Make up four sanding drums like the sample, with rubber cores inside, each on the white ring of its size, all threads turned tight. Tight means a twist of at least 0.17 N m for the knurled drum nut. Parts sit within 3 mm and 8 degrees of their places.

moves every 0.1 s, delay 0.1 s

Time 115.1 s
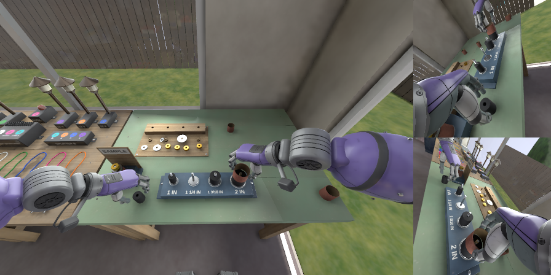C548 R532606309500600500424500565047t516517624i524579625m506578625r490543555e618549262 L441620295500600500423500436045t515483624i524423626m506423625r490460566e375536236 E500548

R500503500 L500505500
R500504500 L500505500
R500505500t499512498 L500505500
R500506500 L500504500
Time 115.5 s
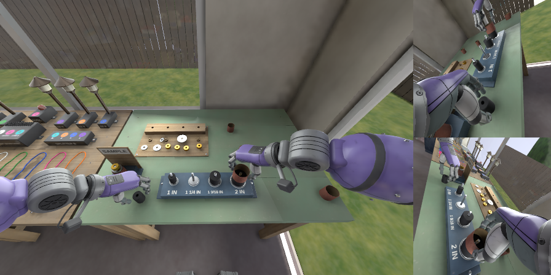C548 R532607310500600500424500565047t515517624i524578625m506578625r490543555e618549262 L441623295500600500423500436045t515483624i524423626m506423625r490460566e376537237 E500548

R500506500 L500503500
R500506500
R500506500 Lt500497500i499504500m500502500
R500506500 Lt500491500i499509500m500508500
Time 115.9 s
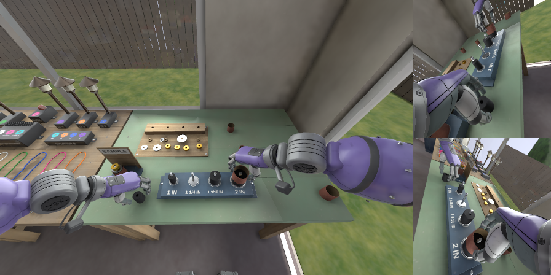C548 R532609310500600500424500565047t514517624i524578625m506578625r490543555e617550262 L441624295500600500423500436045t515483624i524423626m506423625r490460566e376537237 E500548

R500506500 Lt500488500i500512500m500512500
R500506500 Lt501496500i500502500m500501500
R500506500t502512498e499499502 Lt501492498i500504499m500503499r500500498
R500506500 Lt501489497i499505498m500504498r500500497
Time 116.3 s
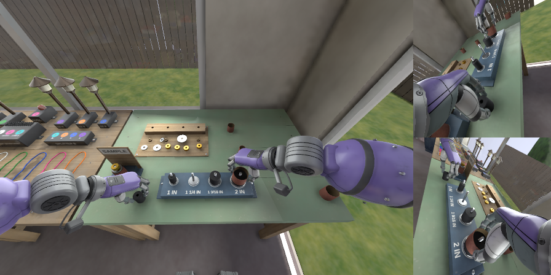C548 R532612309500600500424500565046t514517624i524578625m506578625r490543555e617551262 L441624295500600500423500436029t515474624i524432626m506430625r490460565e376537237 E500548

R500506501 Lt501487497i499508498m500507498
R500506500 Lr500500497
R500505500 Lr500500497
R500505500
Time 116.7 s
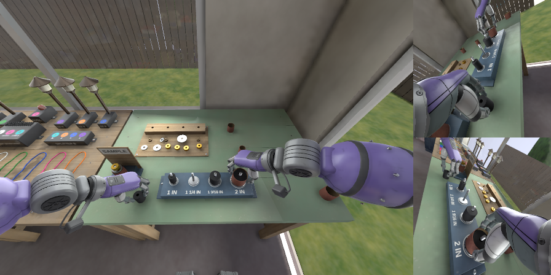C548 R532614310500600500424500565046t515517624i524578625m506578625r490543555e617551262 L441624295500600500423500436025t515472624i524433625m506432625r490460561e376537237 E500548

Lr500499497
hold
hold
Rt500509499i499496500m500495499 L500496500r500499498
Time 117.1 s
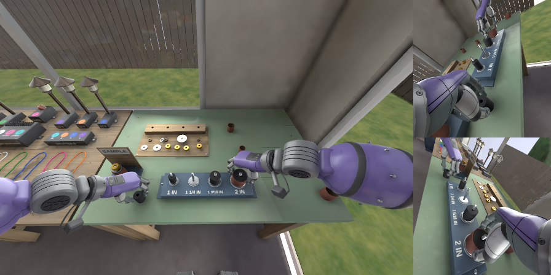C548 R532615310500600500424500565046t515517624i524578625m506578625r490543555e617552262 L441624295500600500423500436025t515472624i524433625m506432625r490459558e376537237 E500548

R500500500500501500500t500503500i500499500m500498500 L500492500
Rt500499500i500501500m500501500 L502485501500501500500
R500499500t500499500i500501500m500501500 L505477502500502500500r500499499
R500494500t500499500i500502500m500502500 L511472503500505500500
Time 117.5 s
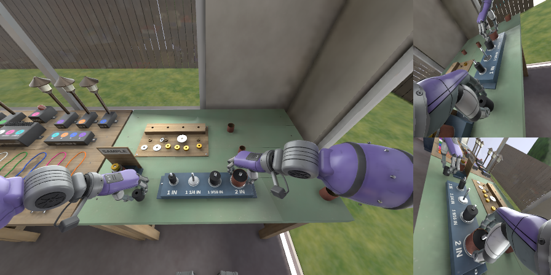C548 R532615309500600500424500565050t515515624i524580625m506579625r490543555e617552262 L442617296500600500423500437025t515472624i524433625m506433625r490458557e375535236 E500548

R500488500t500498500i500502500m500502500 L518468505500508500500
R500481500t500494500i500506500m500506500r500499502 L524469507500509500500
R500475501t500503500i499497500m500497500r500497511 L529472508499509500500
R501479504t500506500i499495500m500495500 L533476509499508500500e506510530
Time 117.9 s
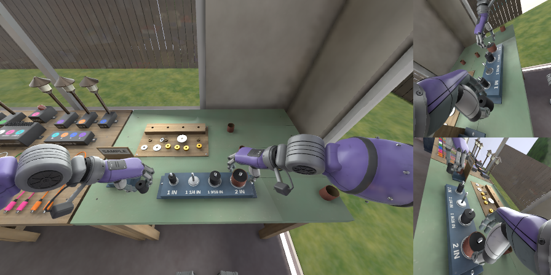C548 R532607310500600500424499565057t515511624i524583625m506583626r490542558e618549262 L452604298500600500415499447025t515472624i524433625m506433625r490457556e376537241 E500548

R503486509500499500500t500506500i500495500m500495500 L536479511500507500500
R506495520500497500500t500501500i500499500m500499500 L538482512
R508503531500495500500t500505500i500497500m500497499r500500499 L540486511500500499500
R511511539500494500500t500501500i500498500m500497500r501500500 L540489512500497499500
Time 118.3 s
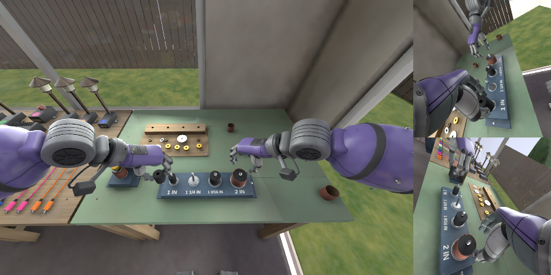C548 R534604318500600500422500562045t515517624i524578625m506578625r490540566e617547265 L468596303500600499412499452025t515472624i524433625m506433625r490457556e382543257 E500548

R512515545500494500500t500503500i500498500m500498500r500500499 L540493512500494500500
R513518547500494500500t500507499i500495499m500496499r500500498 L538497511500491500500
R512518545501494500500t500499500i500499500m501500500r500500501 L533502510501489499500
R510516537501494500500m500501500e484505519 L524506507501490499500
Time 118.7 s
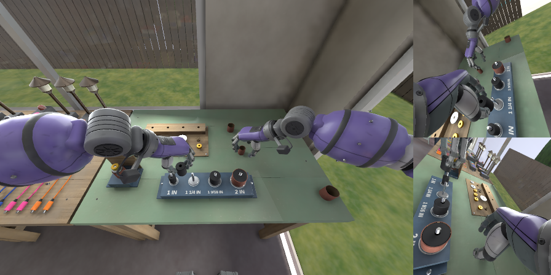C548 R538610335499600499417500555036t515522624i524574625m506574625r490540564e612549271 L483594307500600499417499444025t515472624i524433625m506433625r490457556e390548270 E500548

R508513530501495500500 L517509504500492500500
R506508521 L509510502
R504506511500499499500 L504508501500498500500
R501502505
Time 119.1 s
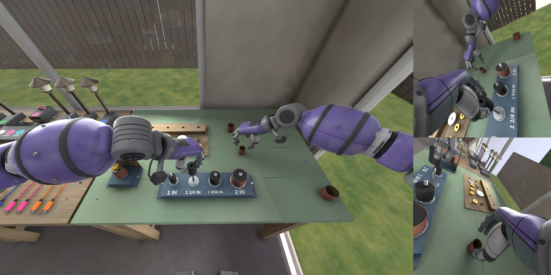C548 R542616347500600500414500550042t515518624i524575625m506576625r490540566e606552278 L489599309500600499424500436025t515472624i524433625m506433625r490457556e397554277 E500548

L500501500
hold
hold
R501501500
R501502499 L499501499501501500500
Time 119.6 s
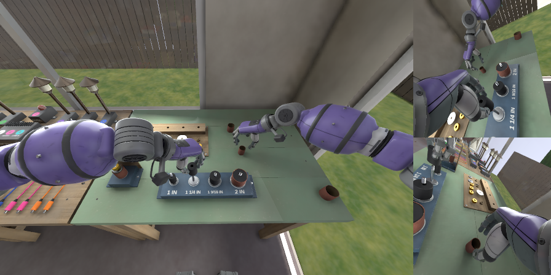C548 R542616347500600500414500550042t515518624i524575625m506576625r490540566e605552278 L489599309500600499424500435025t515472624i524433625m506433625r490457556e397555277 E500548

R500503499 L498503499
R500504499 L499504499
R500505500 L500504500
R500505500 L500503500
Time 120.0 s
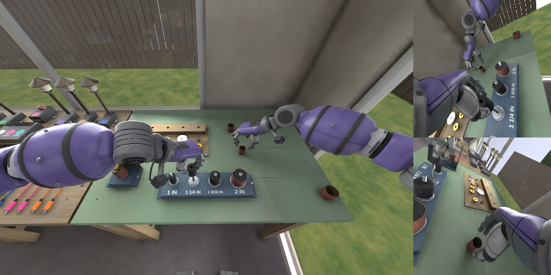C548 R542617347500600500414500550042t515518624i524575625m506576625r490540566e605553278 L489600309500600500423500436025t515472624i524433625m506433625r490457556e397555276 E500548

R500505500 L500503500
R500505500 L500503500
R500506500 L500503500
R500505500 L500503500
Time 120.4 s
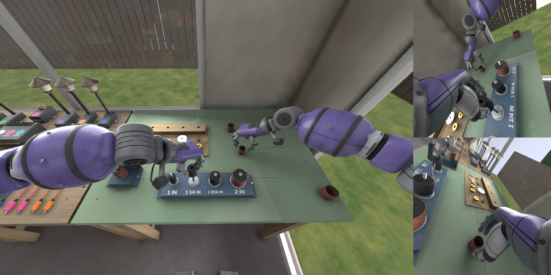C548 R542620347500600500414500550042t515518624i524575625m506576625r490540566e605554278 L489602309500600500423500436025t515472624i524433625m506433625r490457556e397556276 E500548

R499505500 L500503500
R499505500 L500504500
R500505500 L500505500
R501505500 L500505500
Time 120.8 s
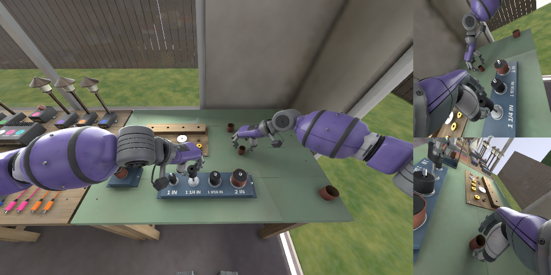C548 R542622347500600500414500550042t515518624i524575625m506576625r490540566e604555278 L489604309500600500423500436025t515473624i524433625m506432625r490457556e397557276 E500548

R500505500 L500505500
R500504500 L500505500
L500505500
R500501500 L500505500
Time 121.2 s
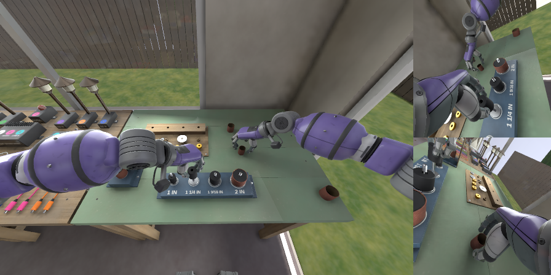C548 R542624347500600500414500550042t515518624i524575625m506576625r490540566e604556278 L489606309500600500423500436025t515473624i524433625m506432625r490457556e397558275 E500548

Rt500502500i500497500m500498500 L500505500e500499501
Rt500508500i500491500m500492500 L500506500
Rt500512500i500488500m500488500 L500506500
Rt500502500i500499500m500498500 L500505500
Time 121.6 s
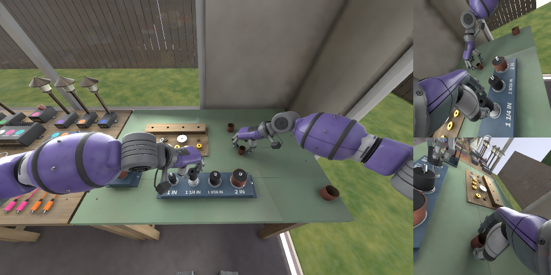C548 R542624347500600500414500550032t515523624i524569626m506571625r490540566e604556278 L489608309500600500423500436025t515473624i524433625m506432625r490457556e397558275 E500548

Rt500505499i500498499m500498499r500500499 L500505500
Rt501509498i499496499m500497499r500500497 L500505500
Rt501513497i499492498m500493498 L500505500
Rr500500497 L500505500
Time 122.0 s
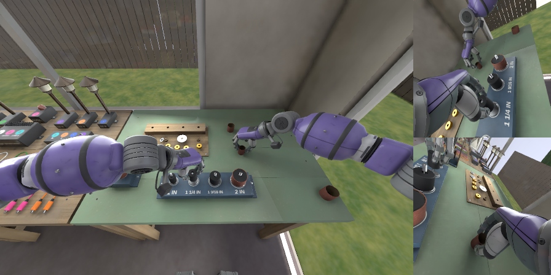C548 R542624347500600500414500550023t515528624i524566625m506567625r490540565e604556278 L489610309500600500423500436025t515473624i524433625m506432625r490457556e397559275 E500548

Ri499493498r500500497 L500505500
L500506500
Rr500500497 L500506500
Rr500500497 L500505500
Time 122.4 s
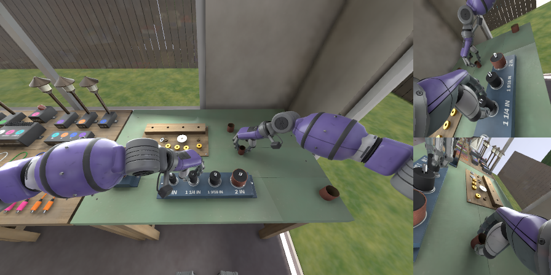C548 R542624347500600500414500550022t515529624i523565625m506566625r490540561e604556278 L489613309500600500423500436025t515473624i524433625m506432625r490457556e397560274 E500548

L500505500
Rr500501497 L500505500
L500505500
L500504500
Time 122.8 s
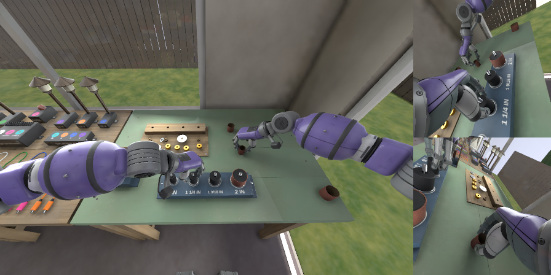C548 R542624347500600500414500550022t515529624i523565625m506566625r490541557e604556278 L489615309500600500423500436025t515473624i524433625m506432625r490457556e398561274 E500548

Rr499501499
L500501500
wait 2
R500498500 L500501500500501500500t500494499i500503500m500502500
R500496500 Lt500499500i500501500m500501500
